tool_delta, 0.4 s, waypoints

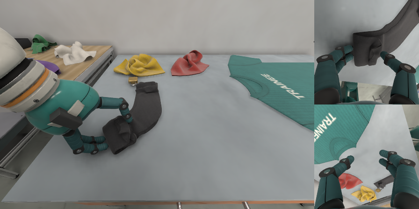R 345 44 237, -1 100 0, -53 -1 -85, 60, tips 0 -39 146, 12 38 147, -12 38 147. L -102 216 142, 31 92 23, 73 -39 56, 65, tips 0 42 145, 12 -40 147, -12 -40 146. Base. Head -3 43. Camera 404, 0 68 73, 100 0 0

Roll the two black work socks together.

R500500500500500500501t500500500i500501500m500500500 L500500502500500500473t500485500i500514500m500515500 B500500500
